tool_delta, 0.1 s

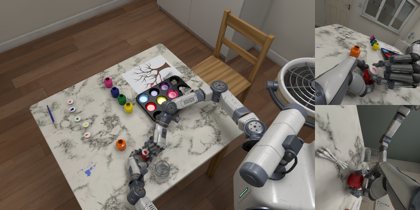R -45 1031 493, -73 61 -29, 36 -1 -93, 18, tips 13 24 124, 14 68 126, 7 45 63, -10 43 56, -22 42 51. L -54 1071 490, 53 50 68, 79 0 -62, 37, tips 15 -19 124, 24 -72 125, 6 -72 125, -10 -41 57, -21 -41 52. Camera 1834, 0 81 59, 100 0 0

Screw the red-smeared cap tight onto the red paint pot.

R499499500500503500506t501495500i501506500m500500501r500500501l501499501 L499500500500500500485t503468491i498516496m499516495r500498499l500500500
